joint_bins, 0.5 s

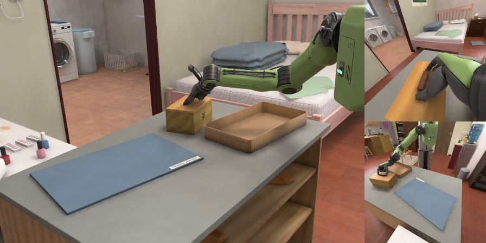R joints 10 51 86 -80 129, 498 -630 118, 60 -29 -75, -45 -89 -1, 48, tips 15 4 125, 15 89 126, 6 45 70, -10 41 63. Torso joints 698. Base. Camera 548 935 608, -1 -94 -35, -100 2 -5

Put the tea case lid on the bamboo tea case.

133 130 132 117 128 127 128 128 128 128 128 128 128 127 130 128 128 129 128 128 128 128
